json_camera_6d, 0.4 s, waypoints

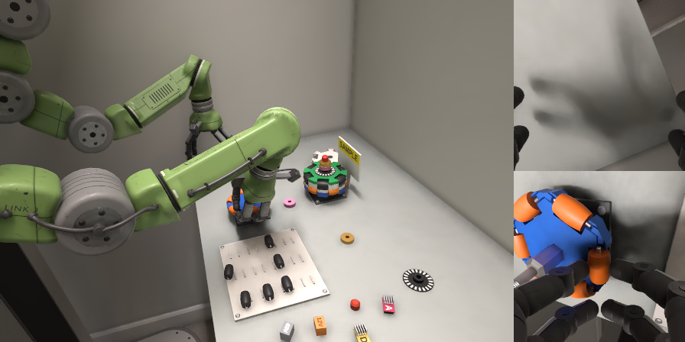R -26 88 759, -24 62 75, 26 79 -56, 14, tips 18 -14 147, 18 15 146, -18 9 144, -18 -9 145. L -137 -49 1020, 10 86 51, -96 -5 29, 123, tips 18 70 147, 18 -69 147, -18 -69 147, -18 69 147. Base. Camera 513, -10 -85 -51
{"right": {"position": [-0.026, 0.088, 0.759], "rotation": [0.935, -0.060, 0.350, 0.261, 0.785, -0.562], "gripper": 0.014, "thumb": [0.018, -0.014, 0.147], "index": [0.018, 0.015, 0.146], "middle": [-0.018, 0.009, 0.144], "ring": [-0.018, -0.009, 0.145]}, "left": {"position": [-0.137, -0.049, 1.020], "rotation": [-0.272, 0.514, -0.813, -0.957, -0.054, 0.286], "gripper": 0.123, "thumb": [0.018, 0.070, 0.147], "index": [0.018, -0.069, 0.147], "middle": [-0.018, -0.069, 0.147], "ring": [-0.018, 0.069, 0.147]}, "base": [0.000, 0.000, 0.000]}

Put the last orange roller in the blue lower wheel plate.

{"right": {"position": [-0.026, 0.089, 0.759], "rotation": [0.935, -0.061, 0.349, 0.261, 0.785, -0.562], "gripper": 0.000, "thumb": [0.018, -0.010, 0.145], "index": [0.018, 0.010, 0.145], "middle": [-0.018, 0.008, 0.145], "ring": [-0.018, -0.009, 0.145]}, "left": {"position": [-0.136, -0.052, 1.018], "rotation": [-0.272, 0.514, -0.813, -0.957, -0.054, 0.286], "gripper": 0.122, "thumb": [0.018, 0.069, 0.147], "index": [0.018, -0.069, 0.147], "middle": [-0.018, -0.069, 0.147], "ring": [-0.018, 0.070, 0.147]}, "base": [0.000, 0.000, 0.000]}
